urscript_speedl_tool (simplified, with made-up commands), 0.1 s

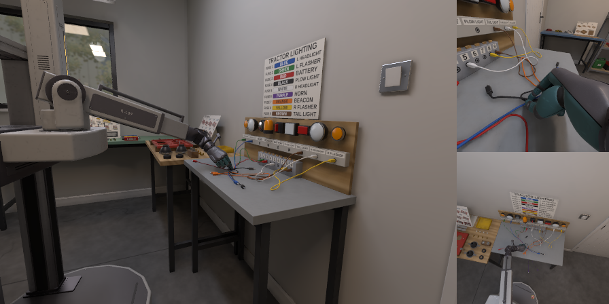R 14 271 1128, 56 82 13, 37 -10 -92, 0, tips 18 42 121, 18 57 121, 6 36 85, -8 30 74, -17 30 65. Base. Camera 1074, 0 17 99, 100 -2 0

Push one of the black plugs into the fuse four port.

speedl(in_tool([0.000, 0.000, 0.000, 0.00, 0.00, 0.00]), a=5)
rq_move(220)
set_thumb([0.000, 0.000, 0.000])
set_index([0.000, 0.000, 0.000])
set_middle([0.000, 0.000, 0.000])
set_ring([0.000, 0.000, 0.000])
set_little([-0.005, -0.006, 0.014])
set_base([0.000, 0.000, 0.00])
